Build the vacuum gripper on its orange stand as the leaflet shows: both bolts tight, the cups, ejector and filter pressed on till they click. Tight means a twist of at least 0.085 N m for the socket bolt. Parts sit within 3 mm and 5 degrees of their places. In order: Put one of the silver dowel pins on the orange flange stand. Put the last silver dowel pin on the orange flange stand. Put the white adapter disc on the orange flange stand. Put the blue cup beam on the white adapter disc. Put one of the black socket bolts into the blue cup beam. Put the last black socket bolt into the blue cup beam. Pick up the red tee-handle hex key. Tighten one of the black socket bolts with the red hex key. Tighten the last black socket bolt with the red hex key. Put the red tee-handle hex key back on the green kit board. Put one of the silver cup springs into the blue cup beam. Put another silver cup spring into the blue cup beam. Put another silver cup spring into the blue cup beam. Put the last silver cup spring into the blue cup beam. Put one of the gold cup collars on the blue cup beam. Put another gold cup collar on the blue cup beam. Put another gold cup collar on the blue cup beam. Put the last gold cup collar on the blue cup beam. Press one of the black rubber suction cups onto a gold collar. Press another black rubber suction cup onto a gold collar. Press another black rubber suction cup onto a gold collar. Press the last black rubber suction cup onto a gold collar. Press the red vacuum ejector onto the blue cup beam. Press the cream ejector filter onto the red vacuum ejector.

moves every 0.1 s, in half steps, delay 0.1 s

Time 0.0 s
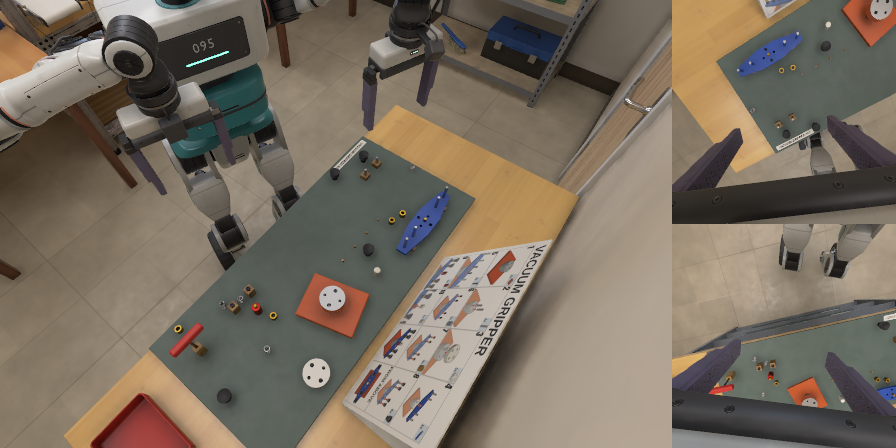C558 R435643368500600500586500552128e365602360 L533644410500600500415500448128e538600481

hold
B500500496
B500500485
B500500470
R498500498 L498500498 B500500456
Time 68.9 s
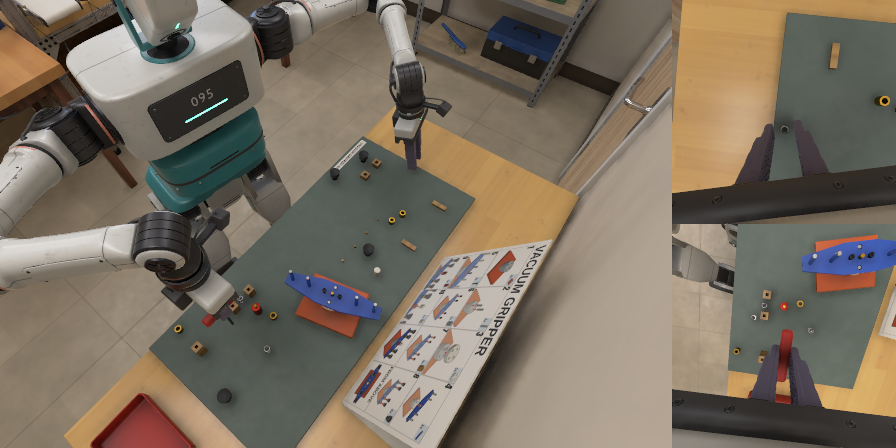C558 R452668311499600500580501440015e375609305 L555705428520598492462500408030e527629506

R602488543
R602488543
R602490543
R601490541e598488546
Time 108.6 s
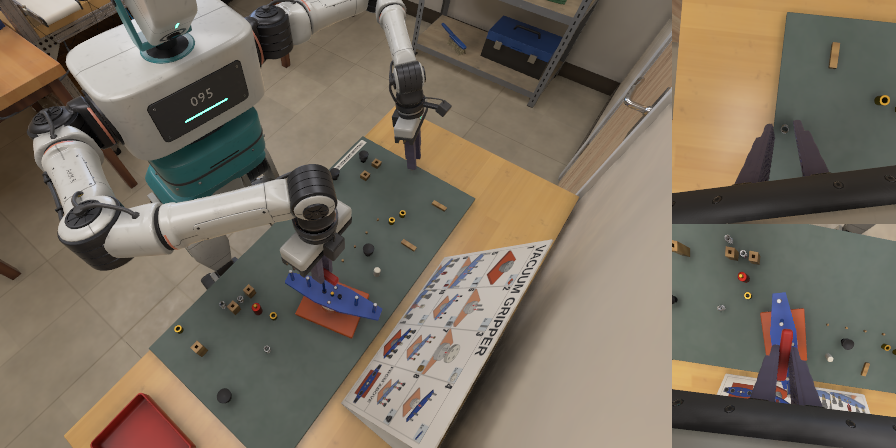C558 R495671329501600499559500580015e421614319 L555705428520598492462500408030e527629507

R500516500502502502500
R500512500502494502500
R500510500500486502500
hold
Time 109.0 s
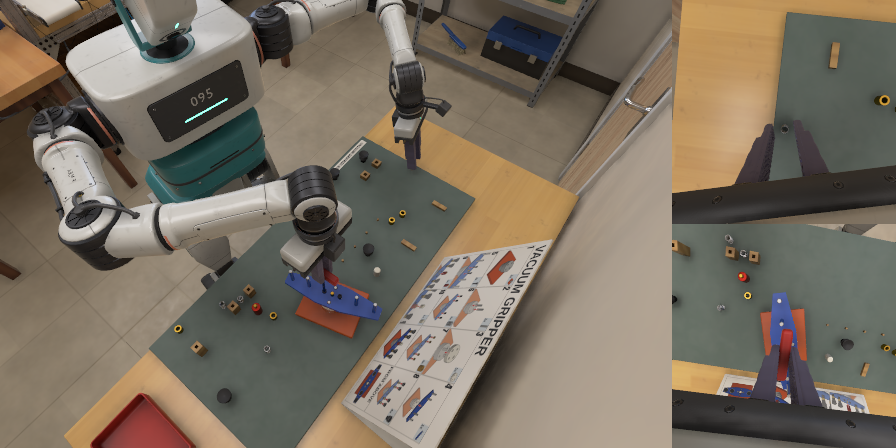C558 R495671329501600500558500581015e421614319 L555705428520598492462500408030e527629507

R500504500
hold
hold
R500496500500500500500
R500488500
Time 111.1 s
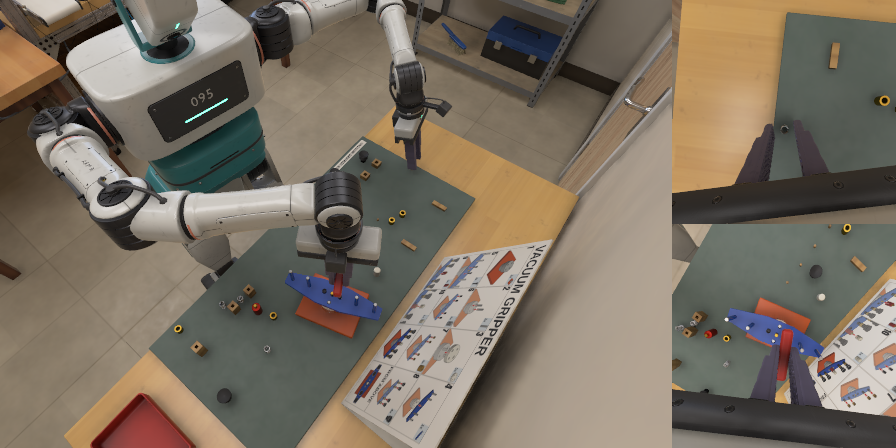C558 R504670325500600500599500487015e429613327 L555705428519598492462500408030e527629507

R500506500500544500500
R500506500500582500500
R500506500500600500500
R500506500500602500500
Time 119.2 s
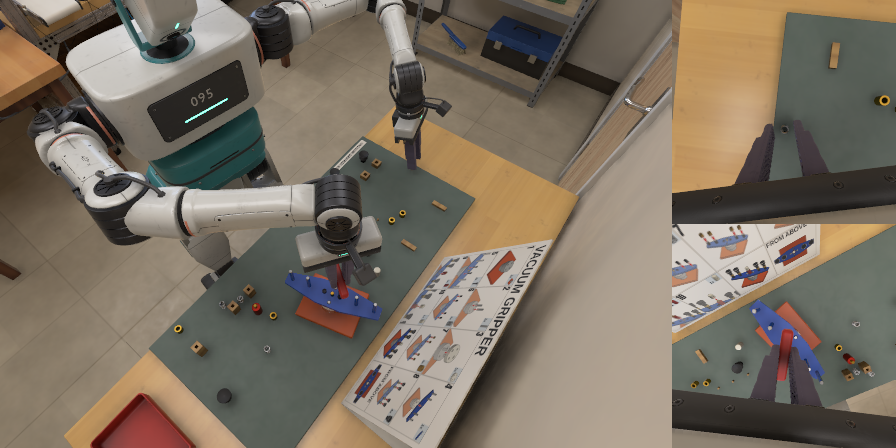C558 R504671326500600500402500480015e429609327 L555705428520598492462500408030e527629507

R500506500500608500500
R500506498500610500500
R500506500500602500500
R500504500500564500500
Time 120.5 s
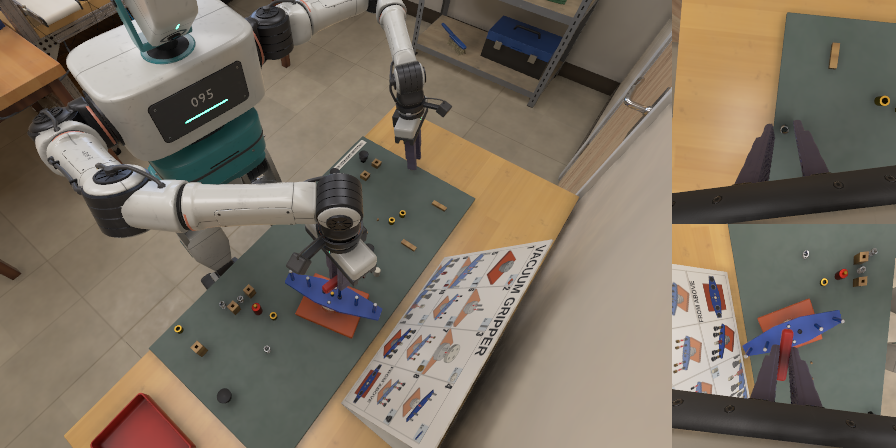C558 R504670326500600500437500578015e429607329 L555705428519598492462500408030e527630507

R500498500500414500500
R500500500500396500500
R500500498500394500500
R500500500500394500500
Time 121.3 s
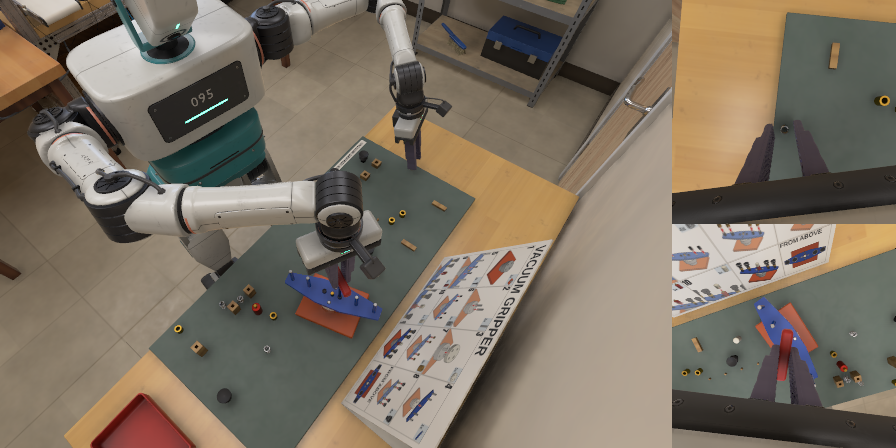C558 R504669325500600500415499448015e429609328 L555705428519598492462500408030e527629507

R500500500502394500500
R500500500500392500500
R500500500500392500500
R500500500500392500500
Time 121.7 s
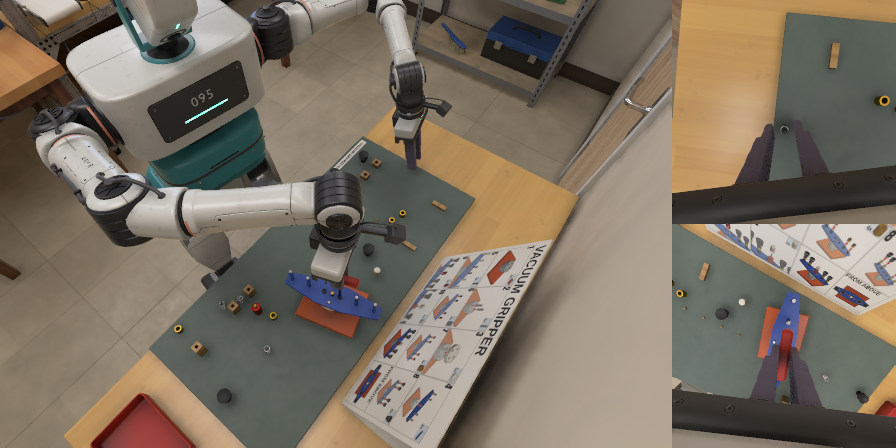C558 R504670326500600500479500402015e429611327 L555705428519598492462500408030e527629507

R500500500500394500500
R500500500500394500500
R500500500500392500500
R500500500500392500500
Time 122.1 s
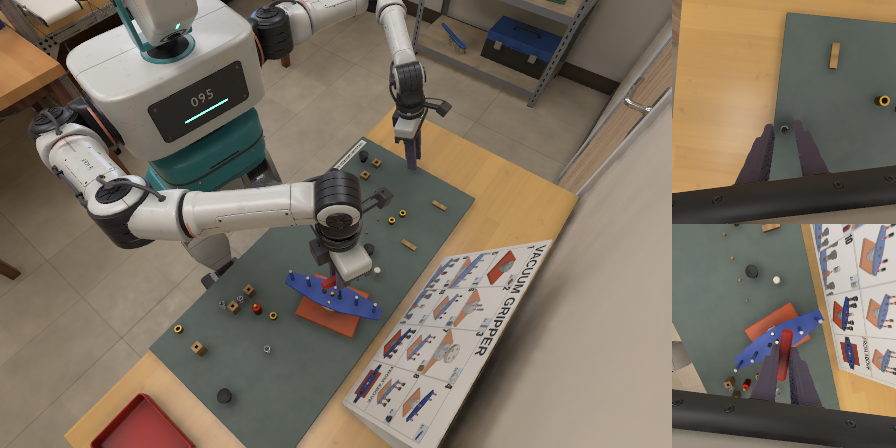C558 R504670325500600500556500417015e429612327 L555705428519598492462500408030e527629507

R500500500500394500500
R500500500500394500500
R500500500500392502500
R500500500500392502500
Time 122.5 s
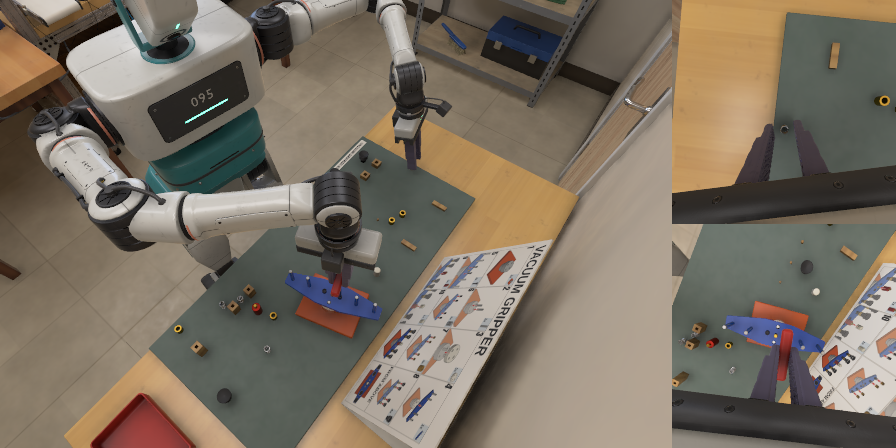C558 R504670325500600500599500484015e429613327 L555705428519598492462500408030e527629507

R500500502500394500500
R500500500500394500500
R500500498500392500500
R500500500500392500500
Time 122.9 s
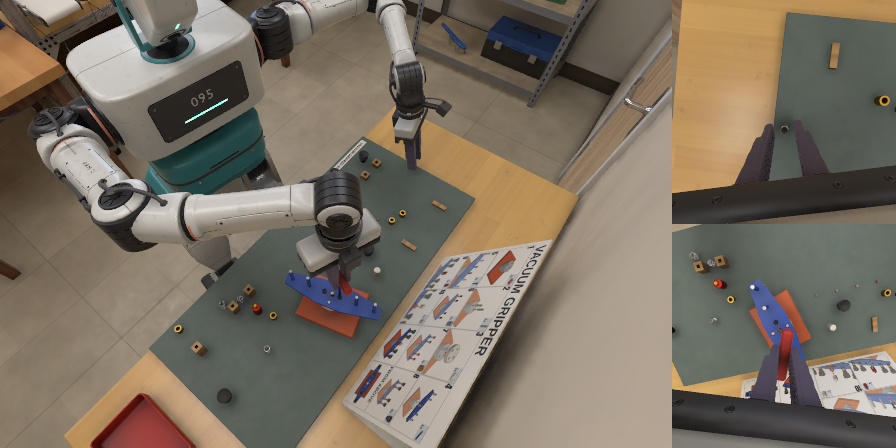C558 R504670325500600500580500560015e430614327 L555705428519598492462500408030e527629507

R500500500500400500500
R500504500500438500500
R500508500500478500500
R500510500
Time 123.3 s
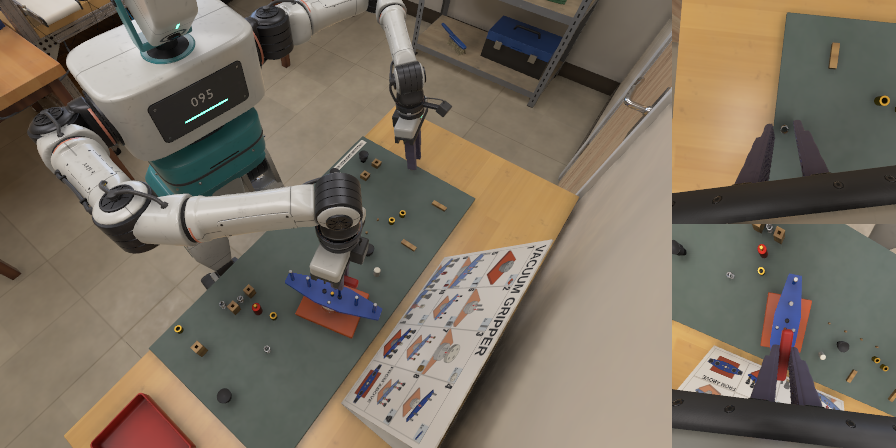C558 R504670325500600500534500594015e430615327 L555705428519598492462500408030e527629507

R500508500500508500500
R500506500500546500500
R500506500500586500500
R500506500500604500500
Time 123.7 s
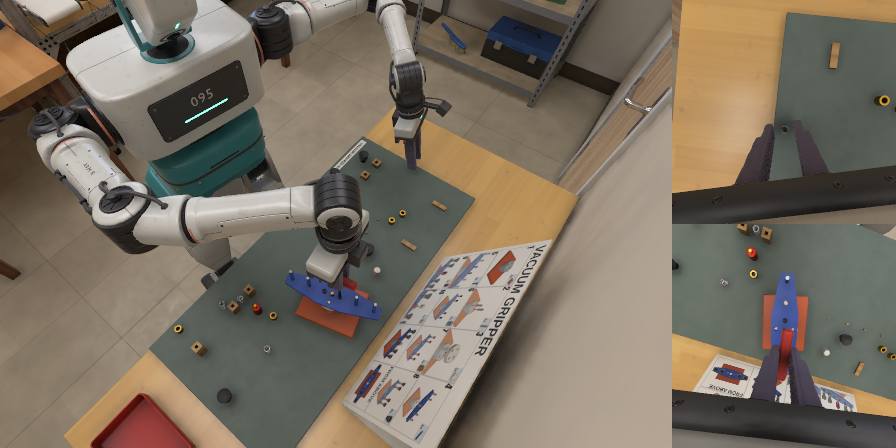C558 R504671325500600500554500584015e430615326 L555704428520598492462500408030e527629507

R500506500500608500500
R500506500500608500500
R500506500500608500500e498492500
R500506500500610500500
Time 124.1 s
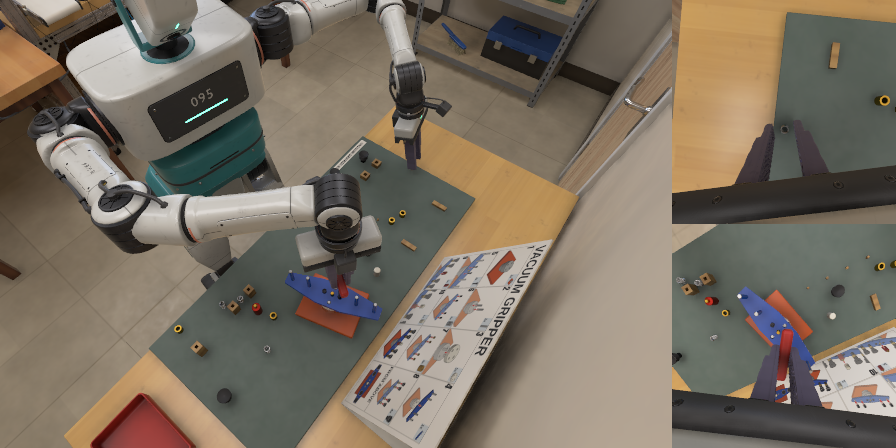C558 R504671325500600500598500520015e429614326 L555705428520598492462500408030e527629507

R500506500500610500500
R500506500500608500500
R500506500500608500500
R500506500500610500500
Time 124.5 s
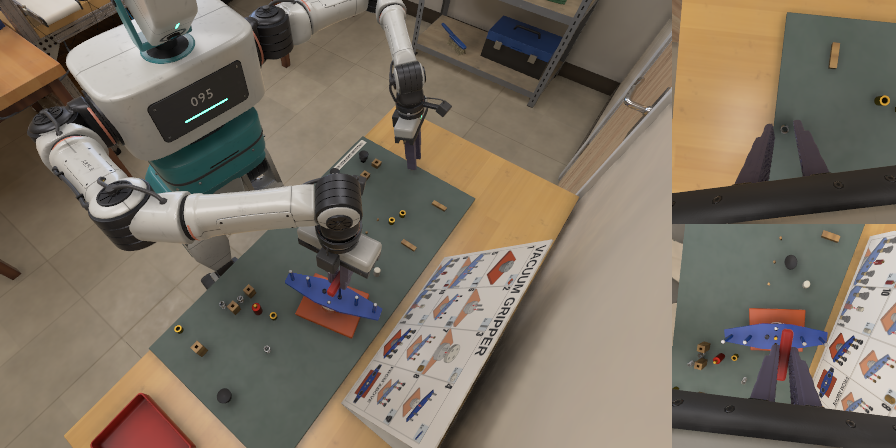C558 R504671325500600500582500443015e429613327 L555705428520598492462500408030e527629507

R500506500500610500500
R500506500500608500500
R500506500500608500500
R502506500500610500500
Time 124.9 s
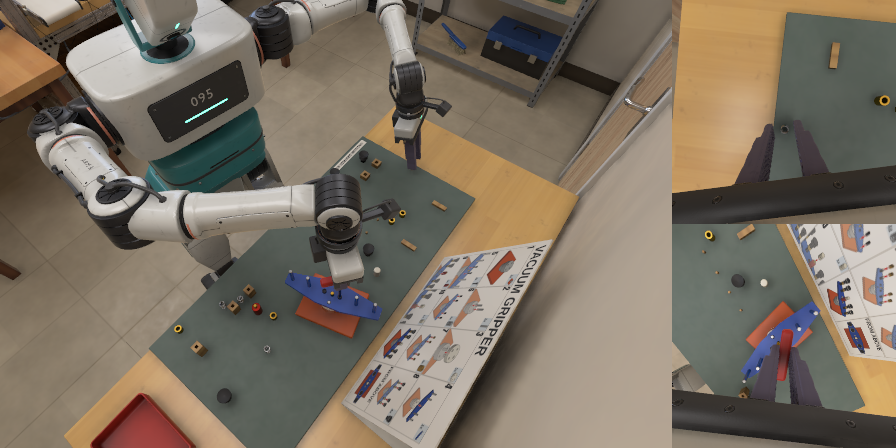C558 R504671326500600500515500401015e429612327 L555705428520598492462500408030e527629507

R502506500500610500500
R500506500500610500500
R500506500500608498500
R500506500500608500500
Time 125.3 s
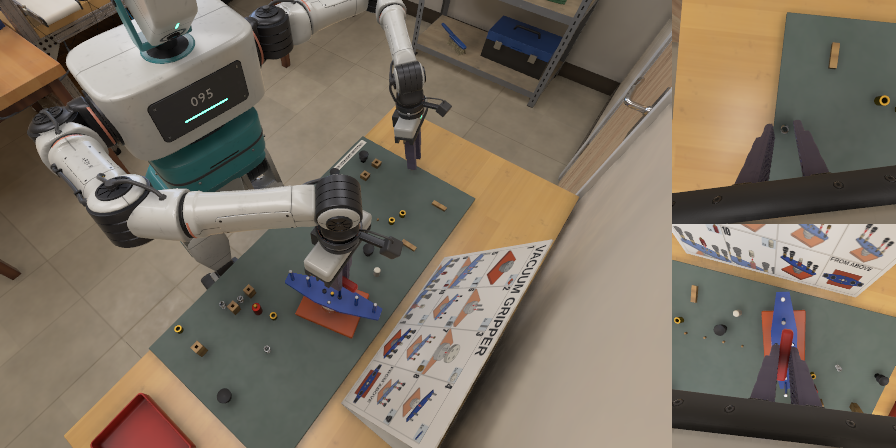C558 R504671326500600500438500421015e429611327 L555705428520598492462500408030e527629507

R502506500500610500500
R502506500500610500500
R502506500500608500500
R502506500500608500500e499488504
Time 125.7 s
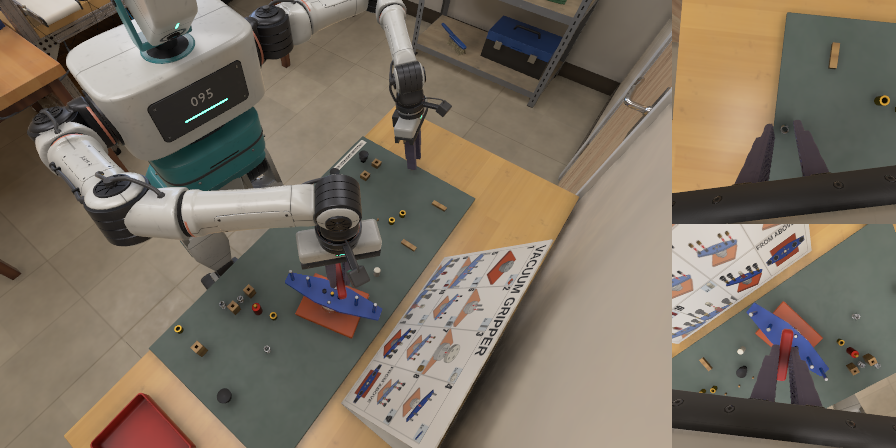C558 R504671326500600500400500490015e429610327 L555705428520598492462500408030e527629507

R500506500500610500500
R500506500498610500500
R500504500500602500500
R500504500500564500500
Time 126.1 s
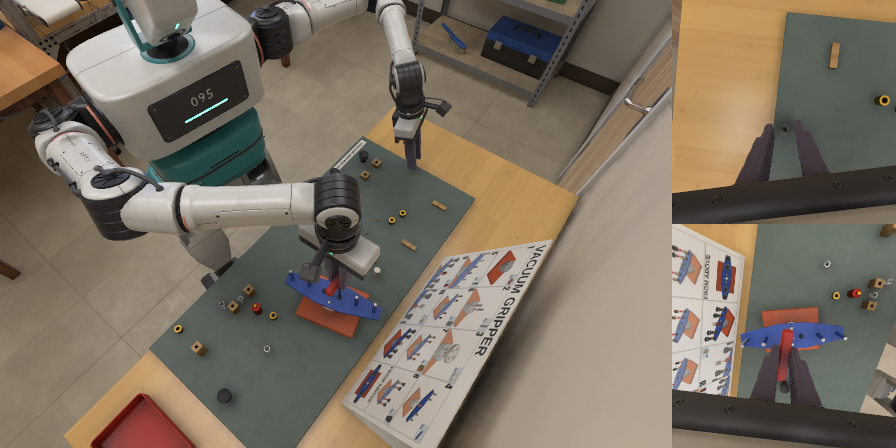C558 R504671326500600500424500565015e429608328 L555705428520598492462500408030e527629507

hold
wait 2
R500502498
R500498498
R500494500
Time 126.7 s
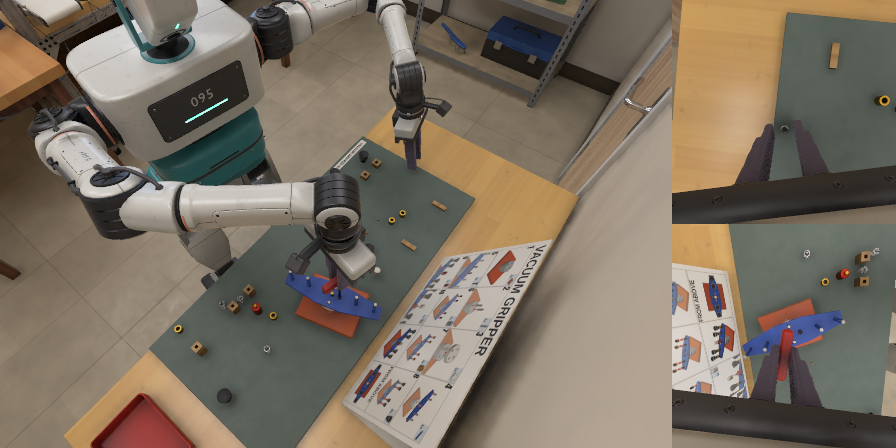C558 R504671326500600500437500578015e429607328 L555705428520598492462500408030e527629507

R500490500500494500500
R500492500498456500500
R500496500500416500500
R500500500500396502500
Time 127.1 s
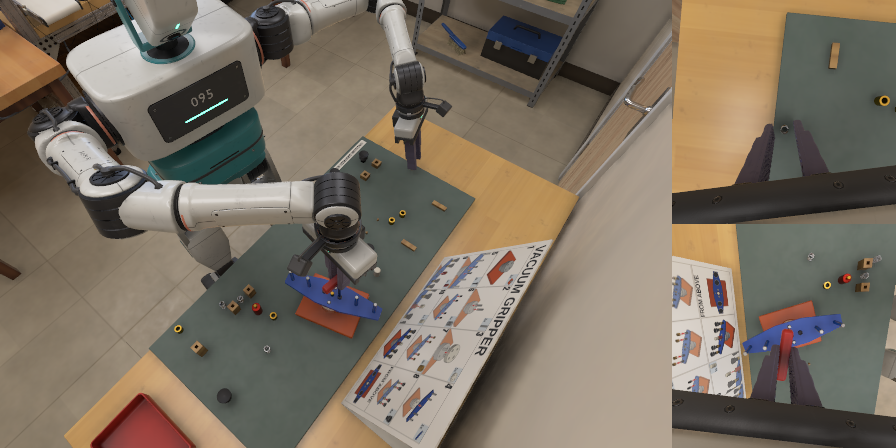C558 R504670325500600500427500568015e429607328 L555705428520598492462500408030e527629507

R502500500500394500500
R502502502500394500500
R500500500500394500500
R500500500500392500500
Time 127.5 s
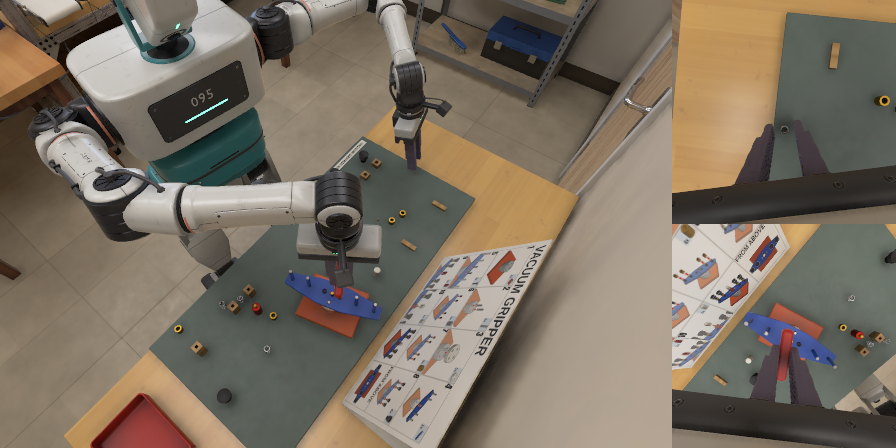C558 R504670326500600500400500496015e429609328 L555705428519598492462500408030e527629507

R500500500500392500500
R500500500500392500500
R500500500500394500500
R500500500500394500500
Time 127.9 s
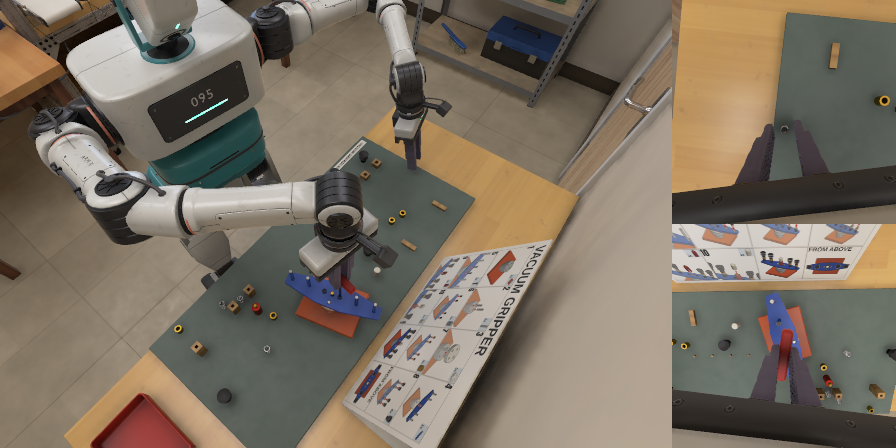C558 R504670326500600500434500425015e429610328 L555705428519598492462500408030e527629507

R500500500500392500500
R500500500500392500500
R500500500502394500500
R500500500502394500500
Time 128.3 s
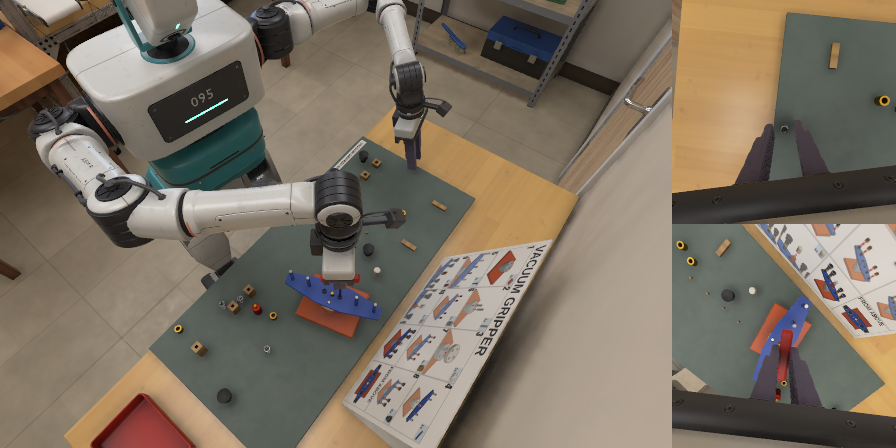C558 R504670326500600500509500400015e429611327 L555705428519598492462500408030e527629507

R500500498500392500500
R500500500498392500500
R500500500500394500500
R500500500500394502500
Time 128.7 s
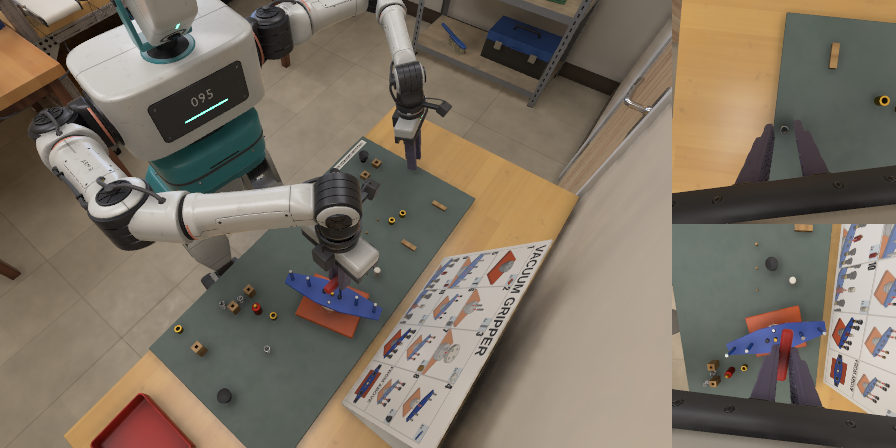C558 R504670325500600500578500438015e429613327 L555705428519598492462500408030e527629507

R500500500500392502500
R500500502500392500500
R500500500500394500500
R500498500500394500500
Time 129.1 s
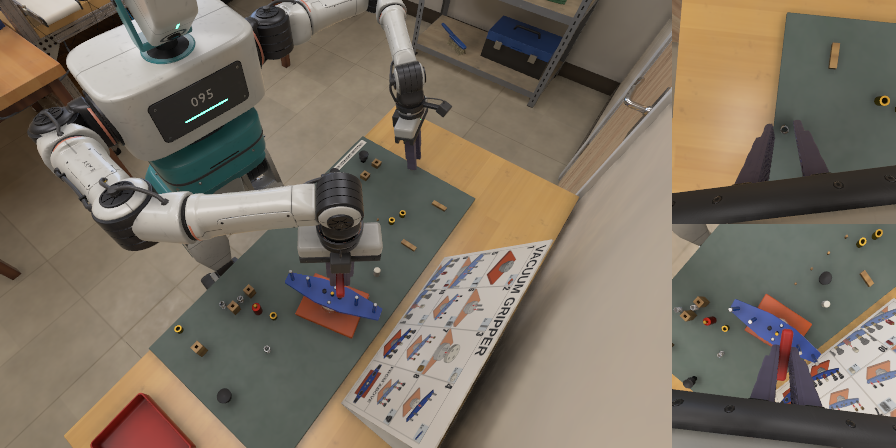C558 R504670326500600500599500514015e430614327 L555705428519598492462500408030e527629507

R500500500500392500500
R498500500500392500500
R498500500500400500500
R500504500500438500500
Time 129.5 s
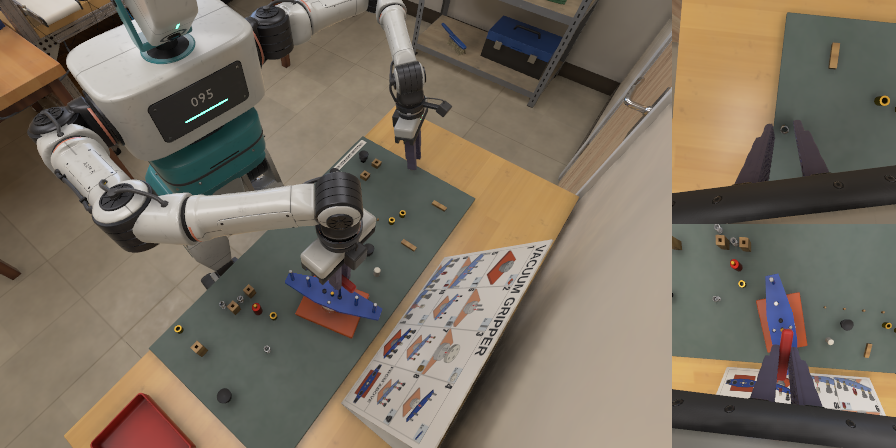C558 R504670326500600500558500581015e430614327 L555705428519598492462500408030e527629507

R500508500500478500500
R500510500
R500510500500508500500
R500510500500546500500
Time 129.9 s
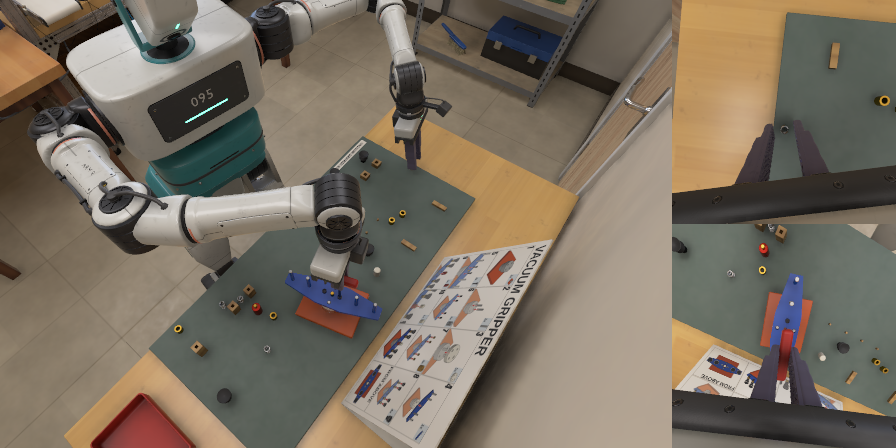C558 R504671326500600500533500594015e429615326 L555705428520598492462500408030e527629507

R500506500500586500500
R500506500500604500500
R500506500502608500500
R500506500502610500500
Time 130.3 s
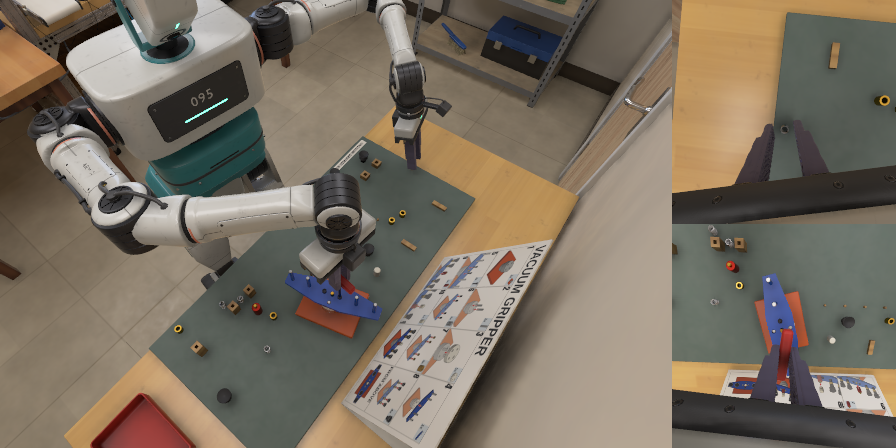C558 R504671326500600499576500565015e429615326 L555705428520598492462500408030e527629507

R500506500500610500500
R500506500500608500500
R500506500502608500500e500492500
R500506500502610500500
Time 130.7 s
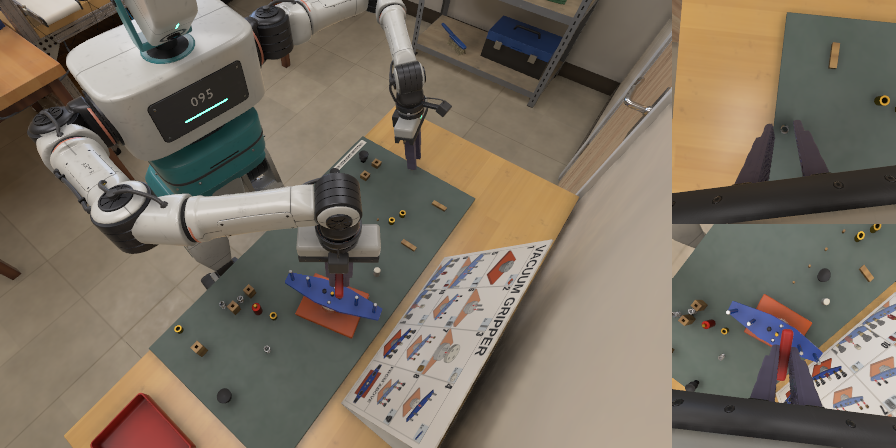C558 R504671326500600499599500490015e429614326 L555705428520598492462500408030e527629507

R500506500500610500500
R502506500500608500500
R502506500500608500500
R500506500500610500500
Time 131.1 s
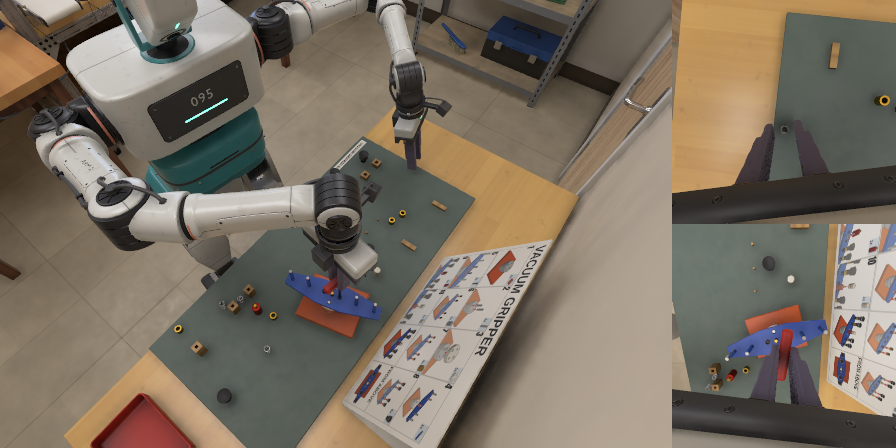C558 R504671325500600500561500421015e429613327 L555705428520598492462500408030e527629507

R500506500500610500500
R500506500500610500500
R502506500500610500500
R502506500500608500500
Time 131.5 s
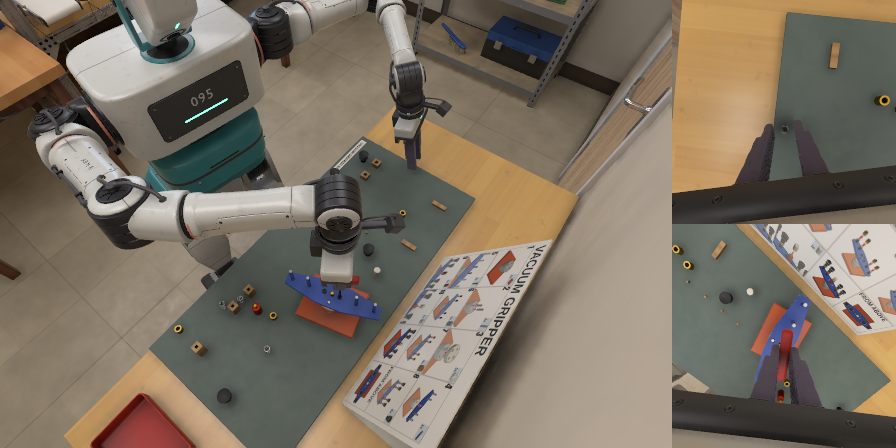C558 R504671326500600500484500401015e429612327 L555705428520598492462500408030e527629507

R500506500500608500500
R500506500498610500500
R500506500500610500500
R502506500500608500500
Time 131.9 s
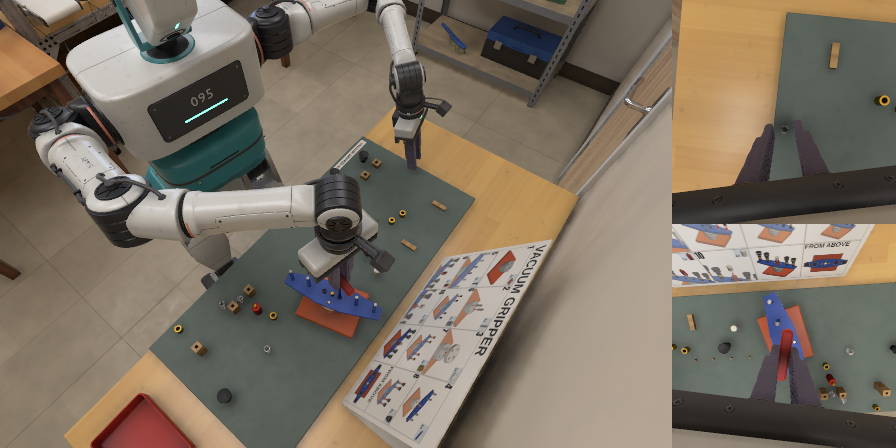C558 R504671326500600500418500443015e429611327 L555705428520598492462500408030e527629507

R502506500500608500500
R500504500500610500500
R500504500500610500500
R500504500500608500500
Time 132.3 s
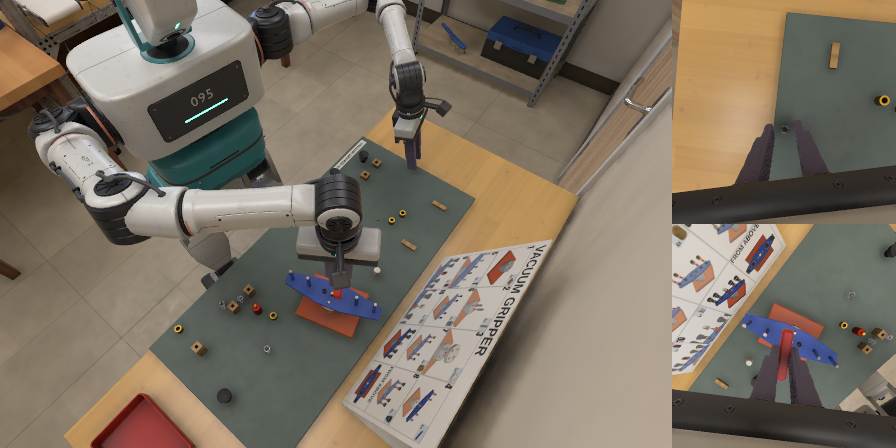C558 R504671326500600500402500521015e429610327 L555705428520598492462500408030e527629507

R500504500500602500500
R500504500500564500500
R500504498500524502500
hold
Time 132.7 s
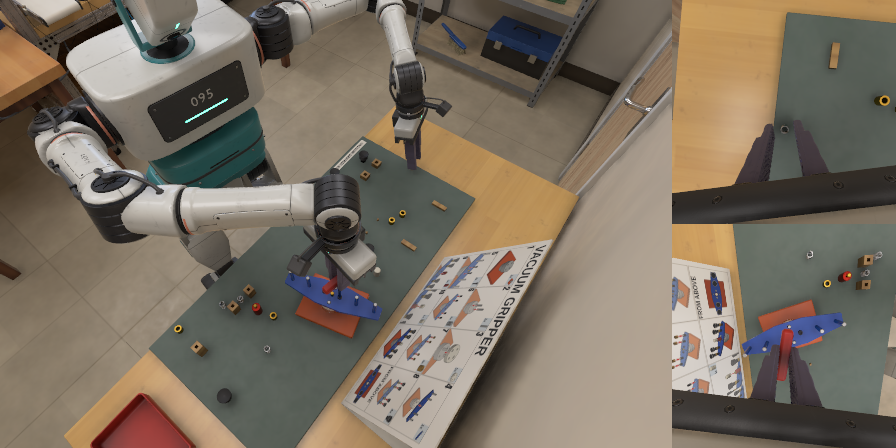C558 R504671326500600500436500577015e429609327 L555705428520598492462500408030e527629507

R500504500
hold
R500500500
R500498500
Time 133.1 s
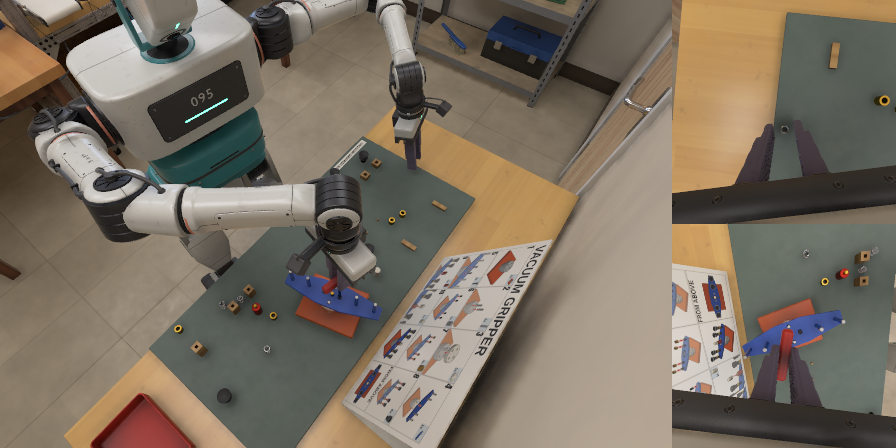C558 R504671326500600500438500578015e429609328 L555705428520598492462500408030e527629507

R500494500
R500490500500492500500
R500492500500456500500
R500498500500416500500
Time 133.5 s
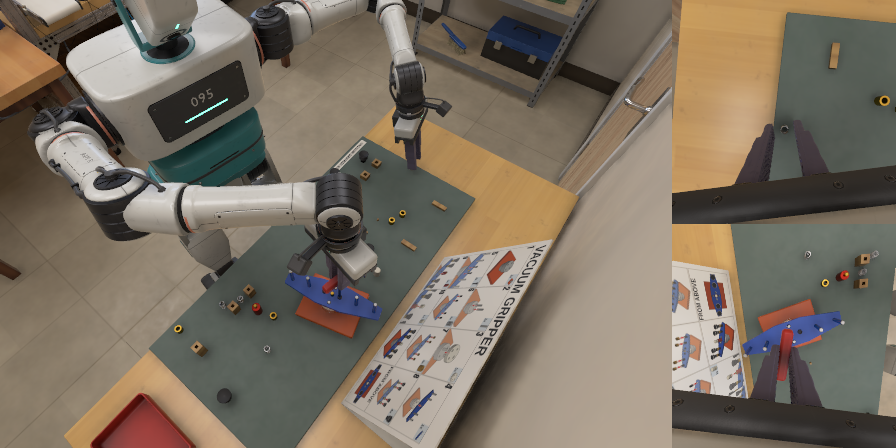C558 R504670326500600500432500574015e429608328 L555705428519598492462500408030e527629507

R500500500500396500500
R500500500500392498500
R500500500500394498500
R500500500500394500500
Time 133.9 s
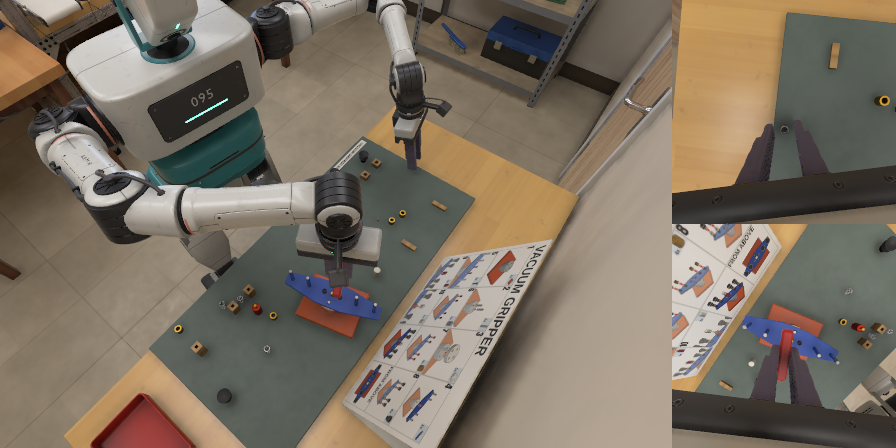C558 R504670326500600500400500506015e429609328 L555705428519598492462500408030e527629507

R500500500500394500500
R500500500500392500500
R500500498500392500500
R500500500500394500500
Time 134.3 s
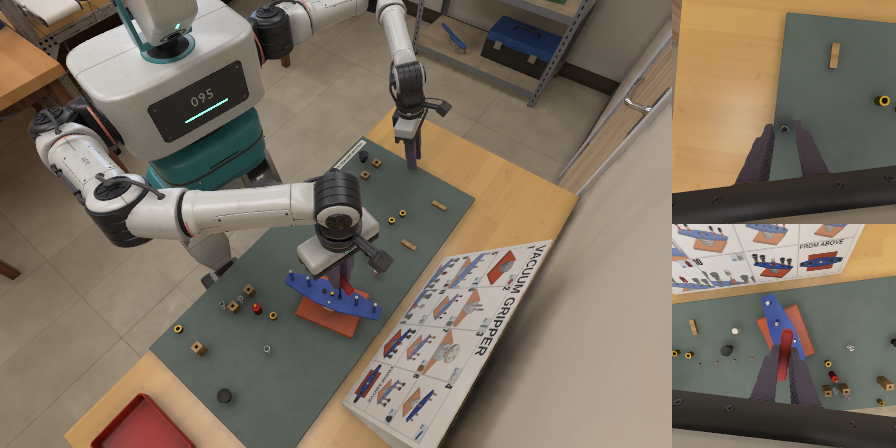C558 R504670326500600500427500432015e429611327 L555705428519598492462500408030e527629507

R500500500500394500500
R500500500500392500500
R500500500500392500500
R500500500500394500500
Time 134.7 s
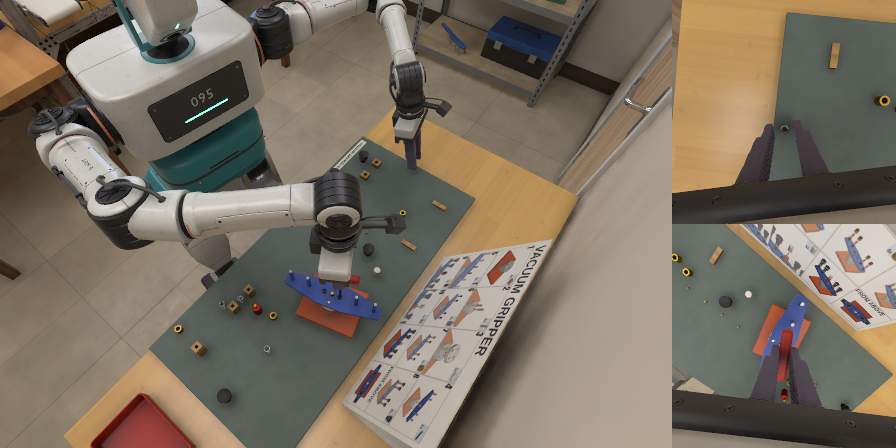C558 R504670325500600500499500400015e429612327 L555705428519598492462500408030e527629507

R500500500500394500500
R500500500500392500500
R500500500500392500500
R500500500500394500500
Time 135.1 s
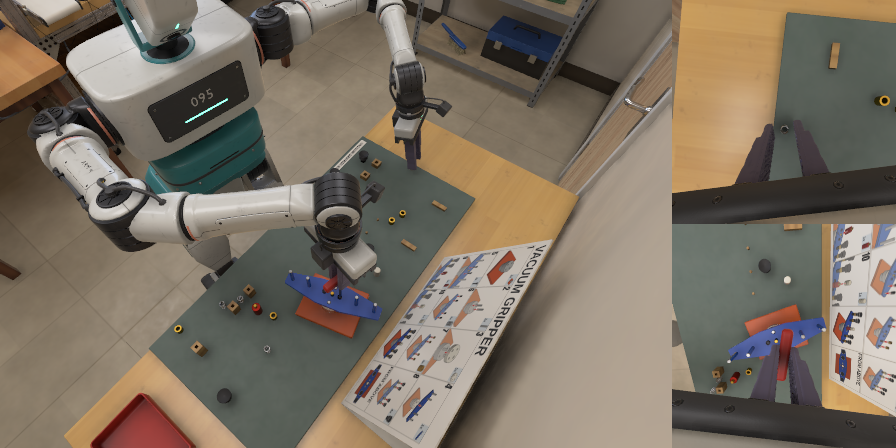C558 R504670326500600500572500430015e429613327 L555705428519598492462500408030e527629507

R500500500500394500500
R500500500500392500500
R500500500500392500500
R500500500498394500500
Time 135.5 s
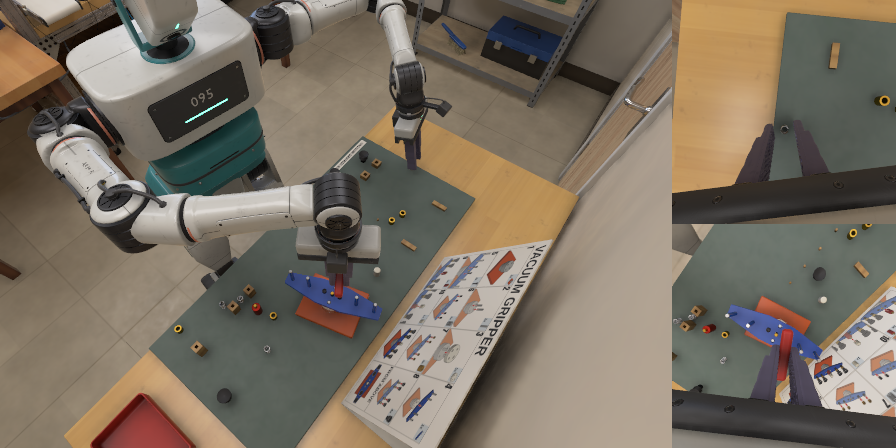C558 R504670326500600500600500504015e429614326 L555705428519598492462500408030e527629507

R500500500498394500500
R500500500500392502500
R500500500500392502500
R500500500500400500500
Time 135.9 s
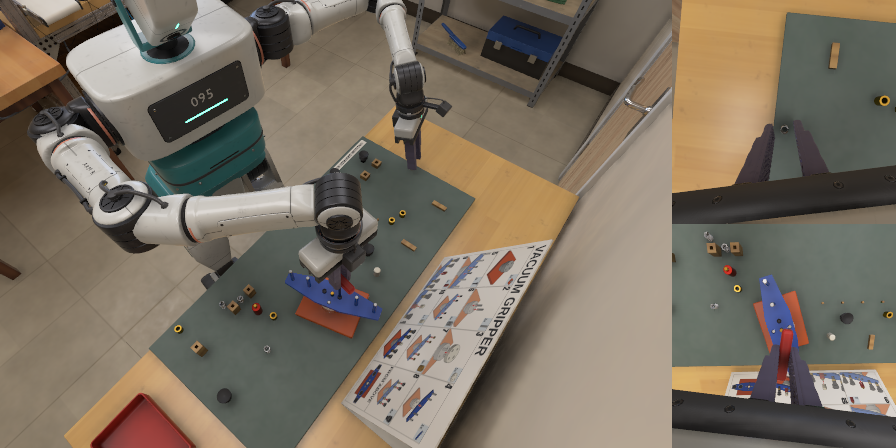C558 R504670325500600500566500575015e430615327 L555705428519598492462500408030e527629507

R500504500500438500500
R500508500500478500500
R500510500
R500510500500508500500
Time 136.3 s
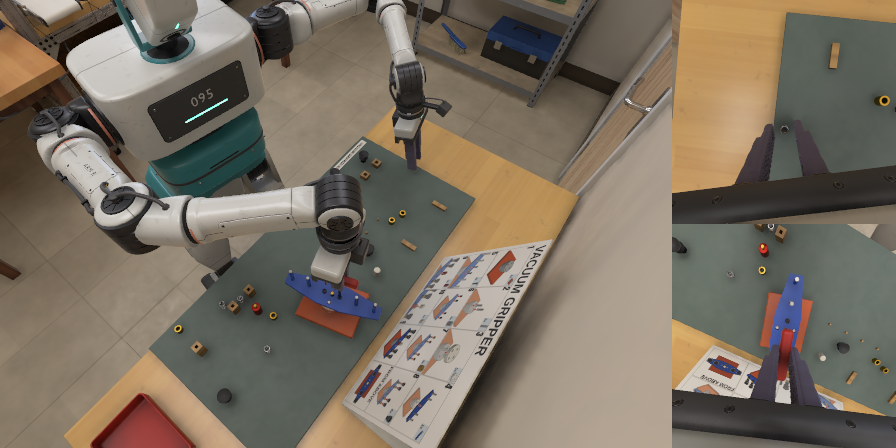C558 R504671325500600500533500594015e430615327 L555705428519598492462500408030e527629507

R500506500500546500500
R500506500500586500500
R500506500500604500500e496492499
R500506500500608500500
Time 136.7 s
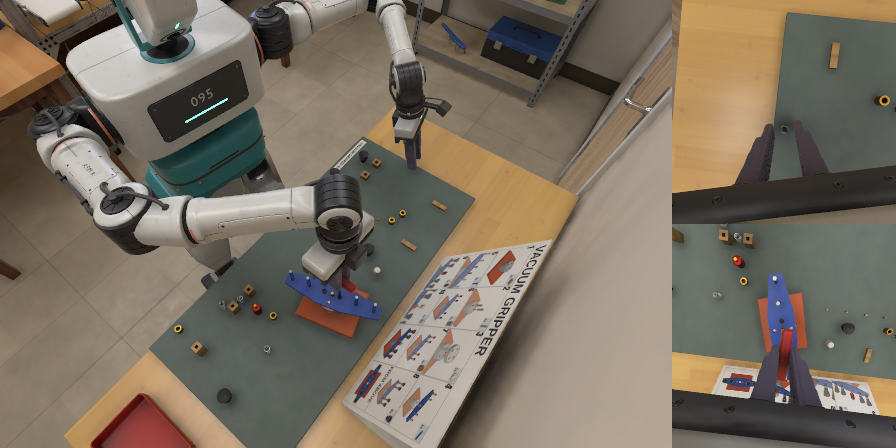C558 R504671325500600500569500572015e430615326 L555705428520598492462500408030e527629507

R500506500500608500500
R500506500500608500500
R500506500500610500500
R500506500500610500500
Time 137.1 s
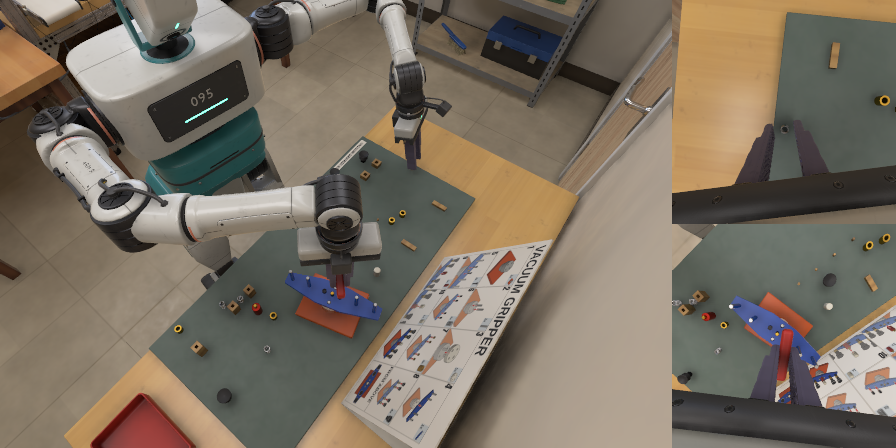C558 R504671325500600500600500500015e429614327 L555705428520598492462500408030e527629507

R500506500500608500500
R500506500500608500500
R500506500500610500500
R500506500500610500500
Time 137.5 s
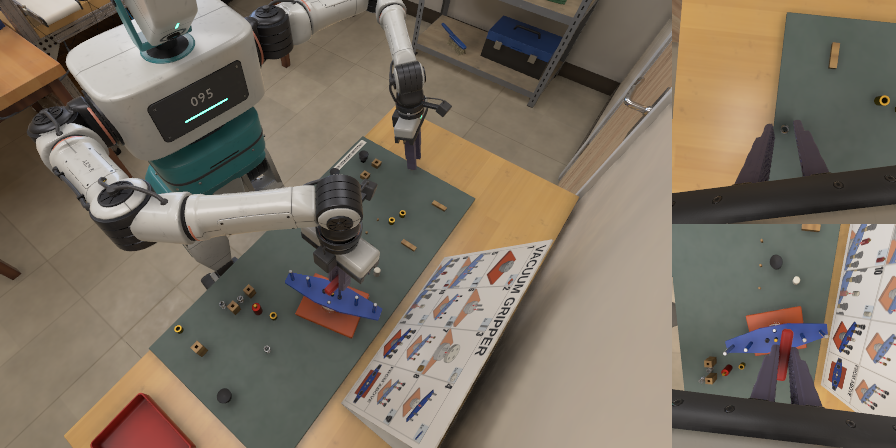C558 R504671325500600500569500427015e430613327 L555705428520598492462500408030e527629507

R500506500500608500500
R500506500500608500500
R500506500500610500500
R500506500500610500500
